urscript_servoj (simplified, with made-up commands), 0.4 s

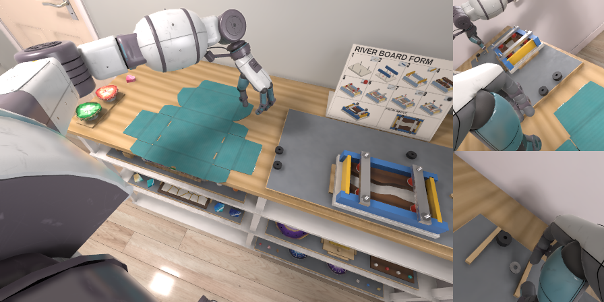R joints 55 26 -27 65 1 -94 78, 835 -445 51, -2 1 -100, 31 -95 -2, 18, tips 24 31 133, 25 85 135, 9 54 93. L joints 67 57 -62 92 105 -72 -64, 641 280 145, 0 0 -100, 0 100 0, 34, tips 21 -31 154, 30 -85 155, 5 -85 155. Torso joints 555. Base. Camera 108 40 675, 49 32 -81, 55 -84 0
right: servoj([0.9526, 0.4532, -0.4730, 1.1371, 0.0253, -1.6435, 1.3626])
right: rq_move(216)
right: set_thumb([0.024, 0.031, 0.133])
right: set_index([0.025, 0.085, 0.135])
right: set_middle([0.009, 0.054, 0.093])
left: servoj([1.1702, 0.9922, -1.0805, 1.6140, 1.8379, -1.2592, -1.1153])
left: rq_move(183)
left: set_thumb([0.021, -0.031, 0.154])
left: set_index([0.030, -0.085, 0.155])
left: set_middle([0.005, -0.085, 0.155])
set_torso([0.555])
set_base([0.000, 0.000, 0.0000])

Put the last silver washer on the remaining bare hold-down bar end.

right: servoj([0.9916, 0.4187, -0.4801, 1.0143, -0.0131, -1.5894, 1.4059])
right: rq_move(215)
right: set_index([0.025, 0.086, 0.135])
right: set_middle([0.009, 0.055, 0.092])
left: servoj([1.1694, 0.9928, -1.0802, 1.6147, 1.8391, -1.2585, -1.1157])
left: rq_move(182)
left: set_thumb([0.021, -0.030, 0.154])
